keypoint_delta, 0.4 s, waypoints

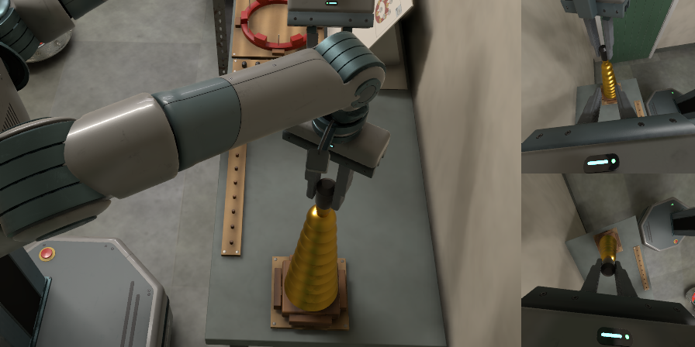R 95 760 476, 0 100 0, -87 0 49, 30. L 101 733 628, -3 71 -70, -100 0 4, 33. Base. Camera 1134, 0 83 56, 100 0 0

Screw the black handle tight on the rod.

R499500500511500493490500505 L500500500500500500500500500 B500500500
